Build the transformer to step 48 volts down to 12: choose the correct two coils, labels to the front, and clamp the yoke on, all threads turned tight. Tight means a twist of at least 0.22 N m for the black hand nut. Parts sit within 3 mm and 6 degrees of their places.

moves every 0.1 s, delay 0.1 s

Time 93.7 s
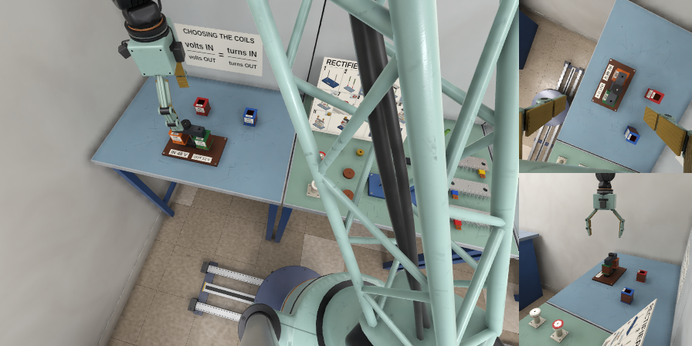C562 R438634381500600501494499600176e492470312

hold
hold
hold
hold
hold
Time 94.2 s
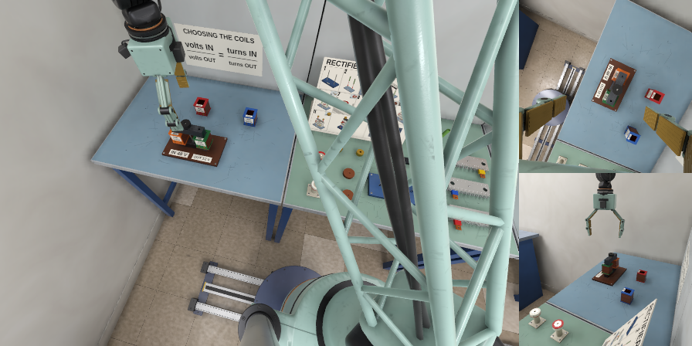C562 R438634381500600500494500600176e492470312

hold
hold
hold
hold
hold
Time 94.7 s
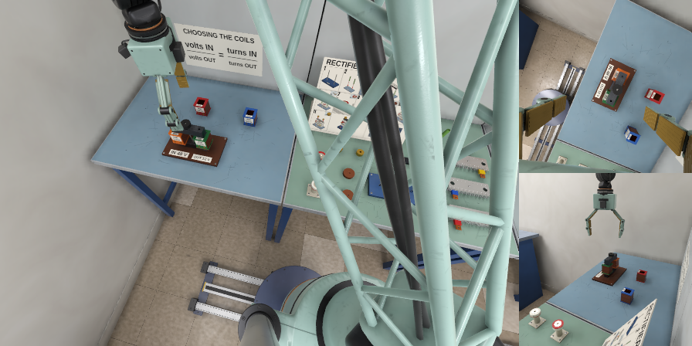C562 R438634381500600500494500600176e492470312

done
